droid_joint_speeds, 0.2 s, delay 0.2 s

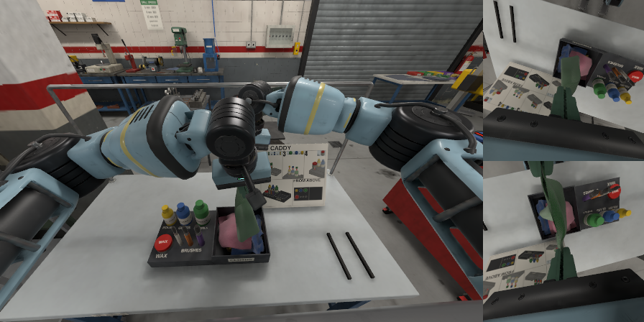R joints 107 16 -91 78 -76 88 -119, 493 -34 1129, -3 13 -99, 0 99 13, 3. L joints 98 13 -75 111 81 -97 98, 367 -32 1144, 24 -14 -96, -1 99 -15, 2. Torso joints 517. Base. Camera 98 -5 1454, 79 -4 -62, -5 -100 0

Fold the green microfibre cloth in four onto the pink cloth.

[0.00, -0.33, -0.01, -0.41, 0.11, 0.07, -0.07, 0.97, -0.02, 0.27, 0.06, 0.18, 0.06, -0.03, -0.09, 0.97, 0.002, 0.000, 0.000, 0.00]
